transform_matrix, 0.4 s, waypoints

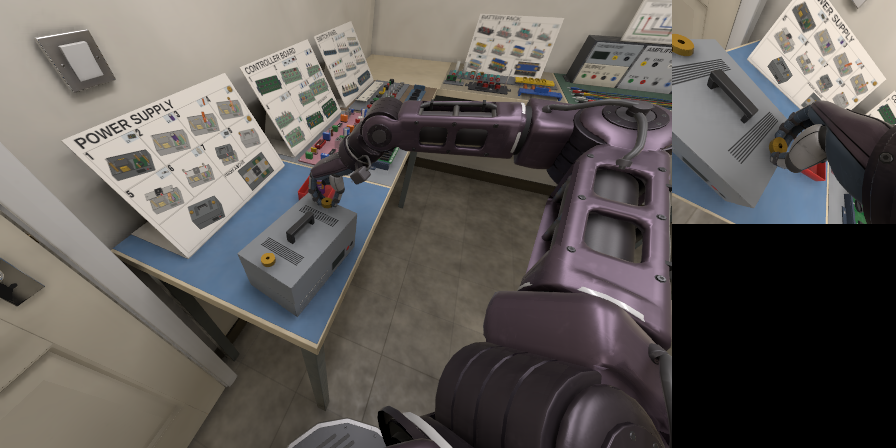R 482 -239 131, 0 0 -100, 82 57 0, 17, tips 11 25 105, 20 54 105, 5 54 105, -8 34 49, -17 34 45. Base. Head -31 46. Camera 120 -45 482, 60 -36 -72, -51 -86 0
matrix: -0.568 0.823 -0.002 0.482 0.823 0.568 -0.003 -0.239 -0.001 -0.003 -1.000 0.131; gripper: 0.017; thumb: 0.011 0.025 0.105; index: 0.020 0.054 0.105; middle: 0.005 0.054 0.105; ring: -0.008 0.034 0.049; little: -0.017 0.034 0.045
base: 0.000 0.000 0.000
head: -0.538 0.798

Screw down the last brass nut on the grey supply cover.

matrix: 0.214 0.977 -0.003 0.483 0.977 -0.214 0.004 -0.238 0.003 -0.004 -1.000 0.131; gripper: 0.002; thumb: 0.014 0.040 0.100; index: 0.019 0.049 0.103; middle: 0.005 0.047 0.102; ring: -0.008 0.035 0.048; little: -0.017 0.033 0.044
